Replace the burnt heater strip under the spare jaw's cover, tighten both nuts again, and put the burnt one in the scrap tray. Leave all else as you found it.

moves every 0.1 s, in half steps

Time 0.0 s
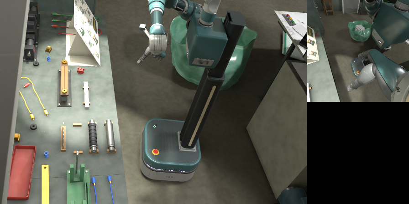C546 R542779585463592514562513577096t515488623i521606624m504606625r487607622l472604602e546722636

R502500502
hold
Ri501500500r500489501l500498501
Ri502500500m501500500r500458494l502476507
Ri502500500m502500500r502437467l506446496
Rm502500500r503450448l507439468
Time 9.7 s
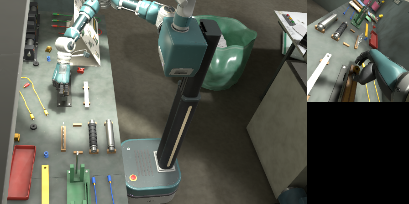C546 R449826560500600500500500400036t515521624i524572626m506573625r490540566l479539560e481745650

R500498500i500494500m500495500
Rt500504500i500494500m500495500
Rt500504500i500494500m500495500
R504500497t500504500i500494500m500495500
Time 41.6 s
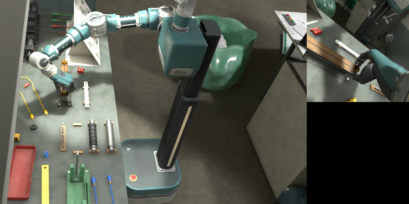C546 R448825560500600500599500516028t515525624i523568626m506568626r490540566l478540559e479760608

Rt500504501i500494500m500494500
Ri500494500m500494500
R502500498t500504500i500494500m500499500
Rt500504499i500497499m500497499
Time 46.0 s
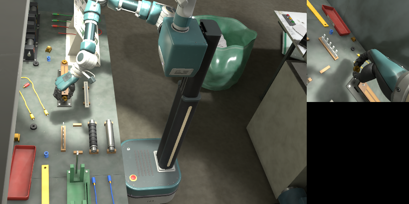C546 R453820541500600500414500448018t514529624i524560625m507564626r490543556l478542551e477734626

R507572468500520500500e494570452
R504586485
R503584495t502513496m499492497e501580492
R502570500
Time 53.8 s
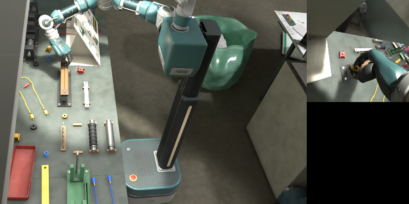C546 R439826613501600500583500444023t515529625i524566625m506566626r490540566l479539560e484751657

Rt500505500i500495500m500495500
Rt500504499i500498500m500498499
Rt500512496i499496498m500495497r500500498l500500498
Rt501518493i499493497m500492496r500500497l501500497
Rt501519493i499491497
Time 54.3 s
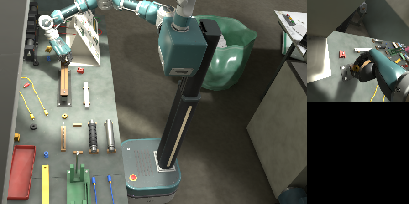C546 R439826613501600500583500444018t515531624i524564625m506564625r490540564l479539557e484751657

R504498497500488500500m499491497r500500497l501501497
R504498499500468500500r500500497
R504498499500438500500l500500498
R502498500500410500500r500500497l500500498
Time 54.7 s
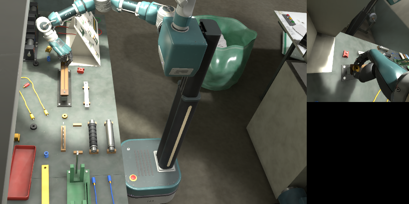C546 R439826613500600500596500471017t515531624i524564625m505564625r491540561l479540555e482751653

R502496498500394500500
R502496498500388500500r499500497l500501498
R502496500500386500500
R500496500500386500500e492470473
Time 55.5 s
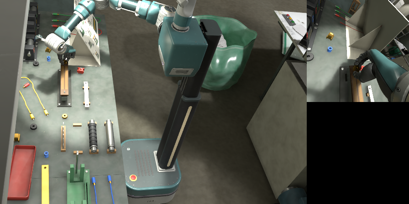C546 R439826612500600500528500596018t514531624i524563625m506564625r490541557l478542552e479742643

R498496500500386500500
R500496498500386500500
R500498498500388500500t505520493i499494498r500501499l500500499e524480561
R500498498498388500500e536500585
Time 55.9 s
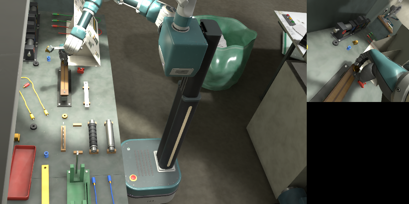C546 R440826612500600500460500592018t514530625i524562625m506563625r490542556l478542551e482736652

R498496498498388500500e543508592
R498496498498386500500e555516601
R497498496498386500500
R499498496498386500500e568514594
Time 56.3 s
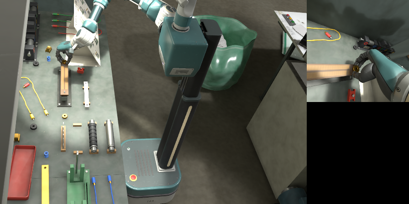C546 R440826612501600501403501526018t516530624i524562624m506562625r490542556l478542551e492738670

R499496496498410502500
R499496496498452502500e533510539
Rt500520494m499494498
hold
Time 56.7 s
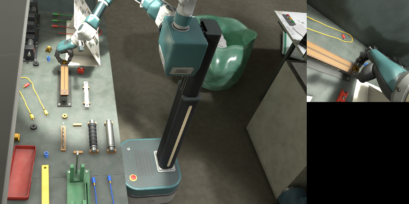C546 R440826612500600501400500495018t517530624i524563624m506562625r490542556l478542551e498740679

hold
Rt501515496i499495499m500495498
R497494496t501505499i500498500m500498499
Rt501500500i500501500m500501500
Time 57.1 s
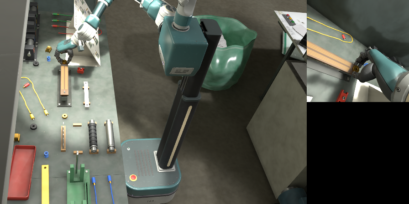C546 R439826612500600501400500495019t516528625i524562625m505562625r490542556l478542551e498740679

R499494496498506500500t500499500i500502500m500502500
R502496498498524500500t500500499i500503500m500503500
R502496498498548500500t501500499i500503500m500503500
R502498498498578500500t501496499i500506500m500506500r500499502l500499501
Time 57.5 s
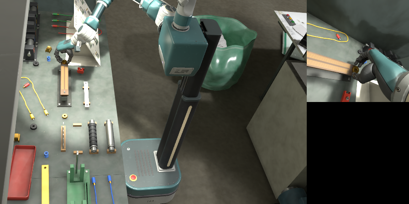C546 R439825612500600500401500516025t516525624i524566625m505565625r490542556l478542551e497740677

R500498498498600500500t500496499r500497503
R502500498500612500500t499497500m501504501r500498506l500499504
R502498500500614500500t499500500m501502500e449516419
R504498499500616502500r500500503l501499506
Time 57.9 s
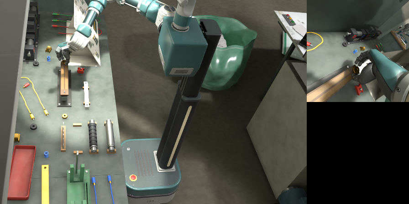C546 R439825612500600499440500580033t516522624i524570625m506570625r490540562l478540555e487744663

R502498500500616502500t499501500i500501501r500500502l501500503
R504500499500616500500r500500502l500500503e471528432
R504502499500616498500r500500502l500500502e475508435
R504500499500614500500r500500502l501499502e478494439
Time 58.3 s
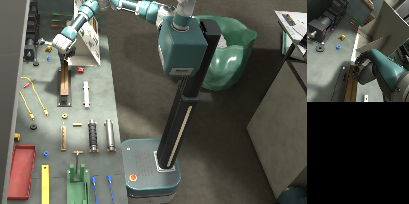C546 R439826612500600499517501599033t515523624i524571626m506571625r490540564l478540559e481748650

R502498500502612500500r500500502l501500501e483492446
R502498500500612500500l501500501
R504498499500614500500
R506502501500614500500e502528498
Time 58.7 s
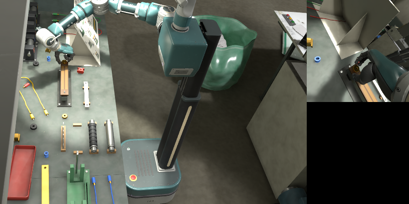C546 R439825612500600500582500557033t515523624i524571626m506571625r490540566l479539560e479749643

R504500501500612502500
R504500499500612502500
R506500499500612500500
R504502499500614502500
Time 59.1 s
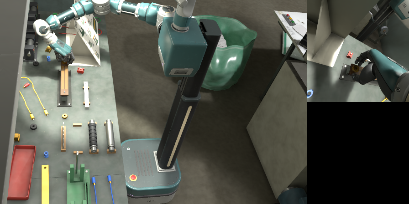C546 R439826612500600500600500491033t515523624i524571626m506571625r490540566l479539560e481753648

R504502499500606502500
R504500499498570500500
R506498497498528500500
hold
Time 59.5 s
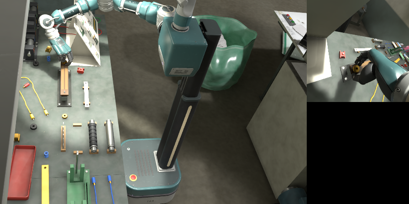C546 R439826613500600500582500443033t515523624i524571626m506571625r490540566l479539560e485754659

hold
R502500500
Rt500504500i500494499m500496500
hold
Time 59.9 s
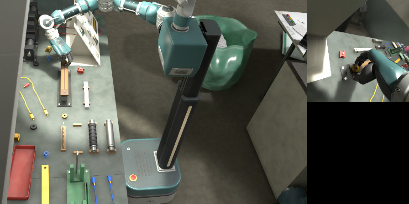C546 R439826613500600500583500444029t515525624i524568625m506569625r490540566l479539560e485754659

R504500497t500504500i500494500m500496500
Rt500504500i500496500m500496500
Ri500496500m500496500
Rt500503500i499500500m500496500
Rt500499500i500499500m500501500
Rt500506498i499496499m500498499r500500499l500500499
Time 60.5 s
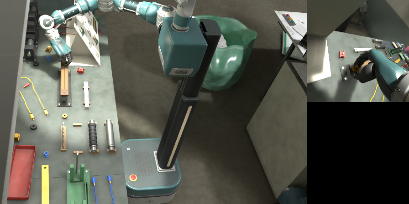C546 R439826612500600500583500444021t515528624i524564626m506564625r490540566l479539560e485754659

Rt501513497i499492498m500495498r500500497l500500497
Rt501515496i499492498m499493498
R502498500500488500500t501515496i499491497m499493497r500500497l501500497
R502498500500468500500i499491497m500492497r500500497l501500498
R502498498502438500500l500500498
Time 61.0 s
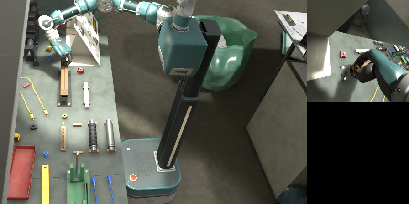C546 R439826613500600499588500452018t515530624i524563625m506563625r490540562l479540556e484754656

R500498500502410500500r500500497l500500498
R500498500500394500500t502516495i498491497l500500498e475490433
R500498500500388500500t502517495i498490497m499491497r500501497l500501498
R500496500502386500500l500501498
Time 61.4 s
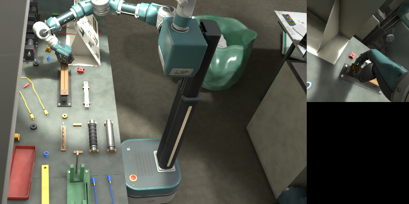C546 R439826612500600499598500518018t515531624i524563625m506564625r491540559l479540553e480752645

R500498500502386500500l500501498
R500498500502386500500t501516495i498489497r499501499
R498498500500386500500e498466502
R498496500500384500500
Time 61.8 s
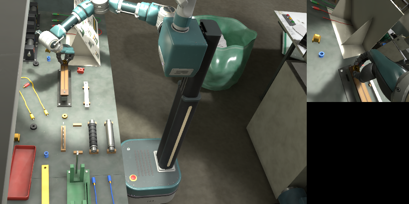C546 R439826612500600500556500583017t514531624i524563626m506564625r490541557l478541552e479747643

R498498500500384500500r500501499l500501499
R500498500500386500500
R500498498500386500500
R500498498500386500500
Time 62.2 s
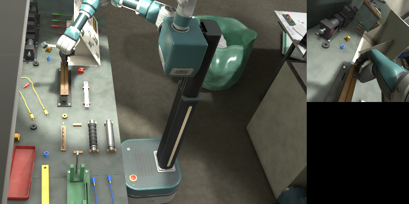C546 R439826612501600500479500598018t513530624i523562625m506563625r490542556l478542551e481740650

R500498498500386500500t504518494i499492497r500501500
R500498498498386500500e542490584
R500498498498384500500e554504599
R500498498498384500500e562514599
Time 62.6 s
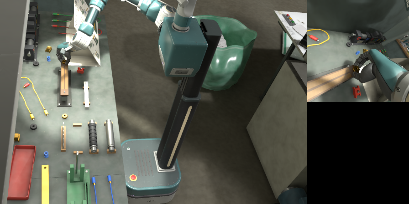C546 R439826612501600501415500553018t515528624i523561625m506561625r490543556l478542551e489737666

R501498496498384500500e567522593
R501498496498410502500i499493498m500495497
R502496498498452502500
R499498496498484502500
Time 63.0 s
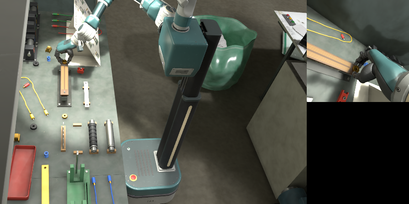C546 R439826613500600501400500496018t516529624i524561625m506561624r490543556l478542551e498740679

R499498496
hold
Rt500515496i499495498m500496499
R499496496t500505499i500498500m500499500
R499494496t500499500i500501500m500501500
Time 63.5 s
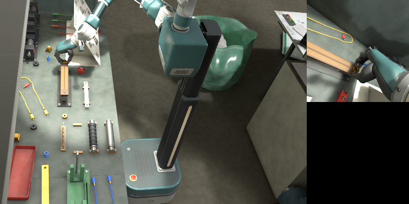C546 R439826612499600501400499494018t516528624i524561625m506561624r490543556l478542551e499740679

Rt500499500i500501500
R502496498498504500500t500499500i500502500m500502500
R504496497498522500500t500499500i500503500m500503500
R504496497500546500500t501497499i500507500m500506500r500499501l500499501
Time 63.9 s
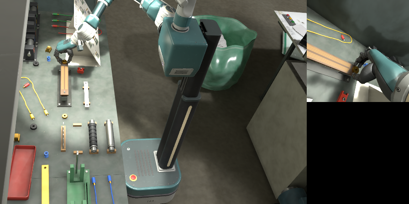C546 R439825612499600500400499500024t515524625i524563625m506563624r490543556l478542551e498740679

R502496498500578500500t500496499i500507500m500506500r500499504
R500498498500600500500t500498500m500505501l501498505
R502500498500612502500t499500500r500499507l501499503
R502500500500614502500i500501500l501499506
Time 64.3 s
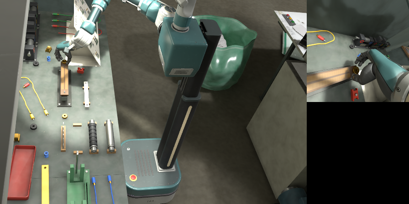C546 R439825612499600500419500559033t516522624i524570625m506570625r490541561l479540555e489743667

R504500499500614500500m501501500r500499505
R504500499500614500500r500500502l500499504e464528425
R504500499502614500500r500500501l500500502e471522432
R504500501502614500500e473500431
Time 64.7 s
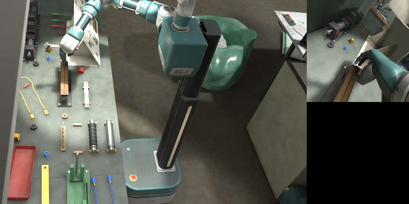C546 R439825612499600500486500599033t515522624i524571625m507571625r490541566l479539559e482748653

R504500501500614500500e478496441
R500496500500614502500e484492448
R502498500500614502500
R504500499500612502500
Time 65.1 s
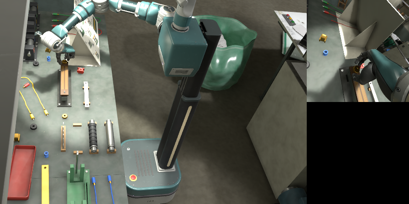C546 R439825612499600500561500579033t515522624i524571625m507571625r490541566l479539560e479747643

R504502499500612500500
R504500501500612500500e503522508
R504500499500614502500
R504500499500614502500
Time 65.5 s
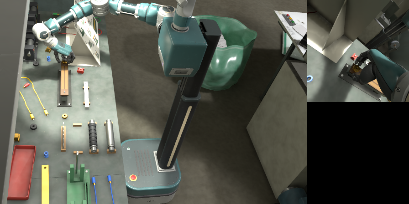C546 R439826613500600501599500512033t515522624i524571625m507571625r490541566l479539560e480752645

R506502499498612502500
R506502499500606502500
R504500499500570502500
hold
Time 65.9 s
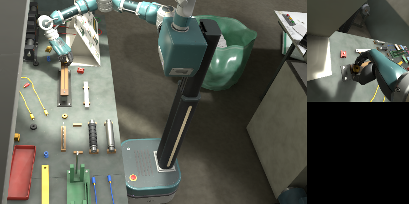C546 R439826613500600501586500448033t515522624i524571625m507571625r490541566l479539560e485754658

hold
hold
hold
Rt500502500i500498500m500498500
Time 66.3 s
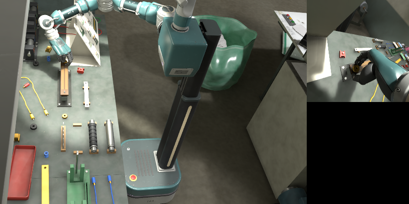C546 R439826612500600501583501444033t515522624i524571625m507571625r490541566l479539560e485754658

Rt500504500i500496500m500495500
R504500497i500496500
Rt500504500i500496500m500495500
Ri500496500m500495500
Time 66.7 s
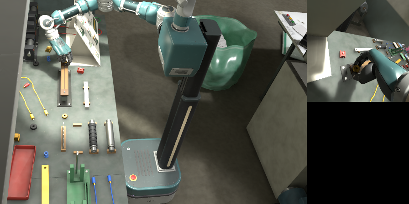C546 R439826613500600500583501444025t515526624i524566625m507566625r490541566l479539560e485754658

R504498499t500503500i500496500m500495500
Rt500503500i500495500m500501500
R502498500t500499500i500499500m500499499
Rt501506499i499497499m499495498l500500499
Rt501511497i499495498m499492497r500500497l500500497
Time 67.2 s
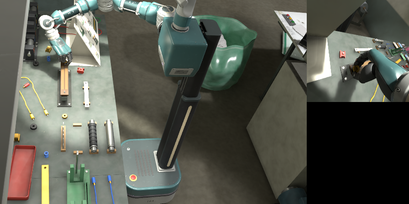C546 R439826613500600500583501445020t515529624i524564625m506563625r490541565l479539559e485754659

R502498500500498500500t501510498m500493498l501500497
R502498500500478500500t501511497i499494498m500493498r500500497
R502498500500454500500t501510497r500500497l501501498
R502498500500424500500l500500498
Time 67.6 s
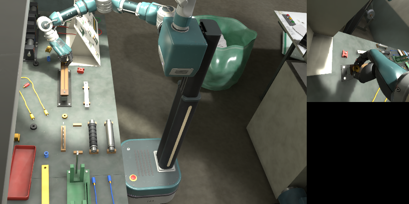C546 R439826613499600500593501463018t516530624i524563625m506563625r490541561l479540556e484754655

R502498500500402500500m500493497r500500497l500500498
R500496500500388500500t500511497r500500497l500500498
R500496500500386500500t500512497i499493498m500492497l500501498e480480449
R500496500502386500500t500514496i499492497m500491496r500501497l500501498
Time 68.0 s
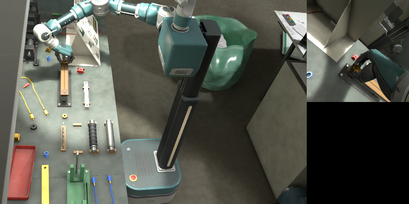C546 R439826612499600499592501538018t515530624i524563625m506563625r490541558l479540553e480752645

R500496500502386500500t500515496m500490496l500501498
R500496498502386500500
R500496498500388500500r499501499l500501499
R500496498500388500500
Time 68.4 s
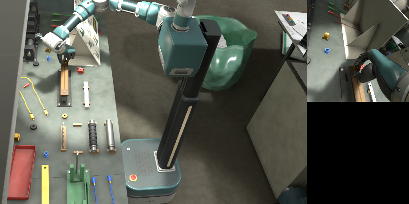C546 R439826612500600499538500593018t514530624i524562624m506563625r490542556l478541551e479746644

R500496498500386500500
R500496498500386500500t503516495i499493499r500501499
R500498498498386500500e520462551
R500498498498386500500
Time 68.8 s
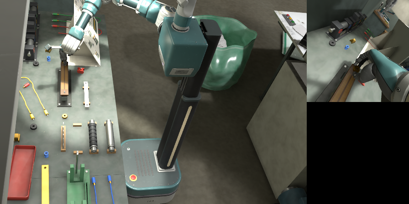C546 R439826612501600500460500592018t514529624i524561625m506562625r490543556l478542551e482740652

R501498496498386500500e537484577
R501498496498386500500
R501498496498386500500e558512598
R501498496498386500500
